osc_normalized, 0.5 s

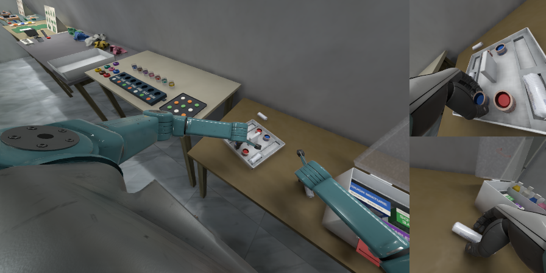R 578 -162 21, 28 13 -95, 43 -90 0, 40, tips 16 19 124, 21 75 126, 4 75 125. L 569 171 25, 1 -2 -100, -95 -32 -1, 30, tips 14 -25 124, 21 -69 125, 4 -70 125. Base. Camera 131 47 592, 50 40 -77, 62 -79 0

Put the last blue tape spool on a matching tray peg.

[0.000, 0.000, 0.000, 0.000, 0.000, 0.000, 0.44, 0.000, 0.038, 0.000, 0.000, -0.038, 0.000, 0.000, -0.040, 0.000, 0.000, 0.000, 0.000, 0.002, 0.002, 0.000, 0.37, -0.005, 0.072, 0.014, 0.007, -0.052, 0.010, 0.000, -0.024, 0.006, 0.000, 0.000, 0.000]
